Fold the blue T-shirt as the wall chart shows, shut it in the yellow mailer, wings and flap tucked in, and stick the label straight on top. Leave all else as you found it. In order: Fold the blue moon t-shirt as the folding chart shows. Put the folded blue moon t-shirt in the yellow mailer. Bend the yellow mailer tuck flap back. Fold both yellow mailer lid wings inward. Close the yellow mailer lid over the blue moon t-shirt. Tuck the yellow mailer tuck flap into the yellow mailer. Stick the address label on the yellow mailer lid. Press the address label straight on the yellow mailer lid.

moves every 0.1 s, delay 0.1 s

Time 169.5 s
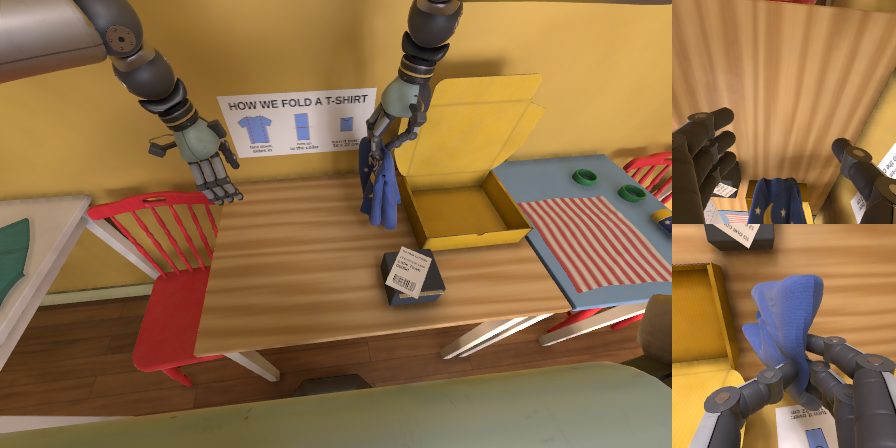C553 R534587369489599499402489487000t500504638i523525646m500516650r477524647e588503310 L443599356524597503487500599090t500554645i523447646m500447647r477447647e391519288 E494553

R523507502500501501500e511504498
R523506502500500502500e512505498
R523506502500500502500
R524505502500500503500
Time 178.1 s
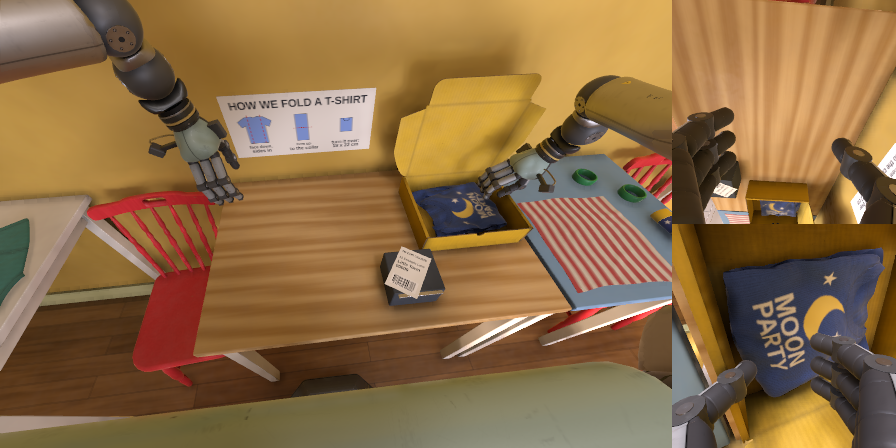C553 R618633382464593507407465487049t500465645i523532647m500532646r477532646e620544305 L443599356524597503487500599090t500554645i523447646m500447647r477447647e391519287 E494553

R500498498
R500498499500500499500
R500497499
R501496498500500498500
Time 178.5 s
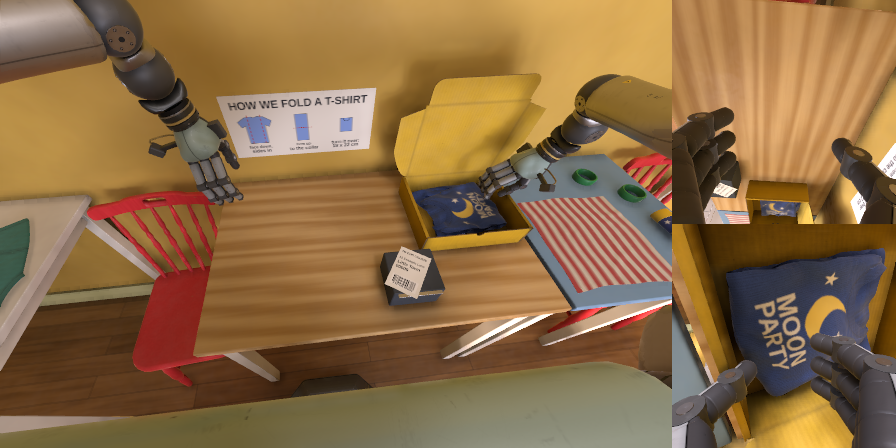C553 R618633382465594507407466488049t500465645i523532647m500532646r477532646e620543305 L443599356524597503487500599090t500554645i523447646m500447647r477447647e391519287 E494553

R503494498
R504492497501500498500
R503490497501500497500
R502489497501500496500
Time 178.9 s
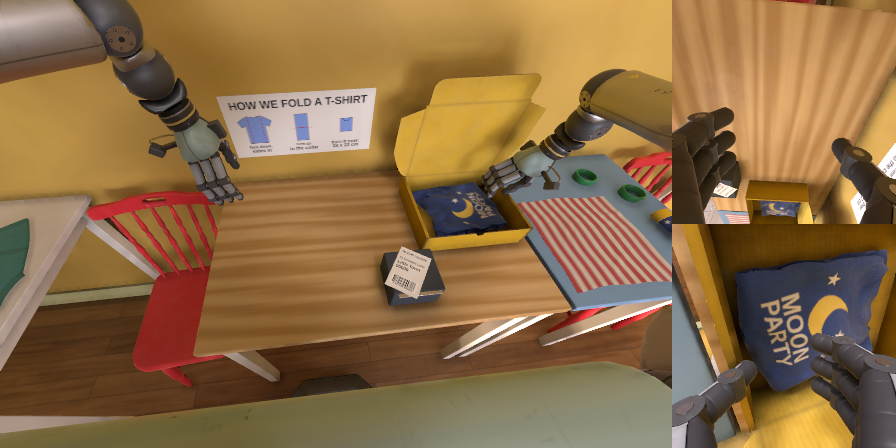C553 R620630381468594508406469487049t500465645i523532647m500532646r477532646e621542305 L443599356524597503487500599090t500554645i523447646m500447647r477447647e391519287 E494553

R500489496500500496500
R498488496500500497500
R497486496501500496500
R495485495501500496500
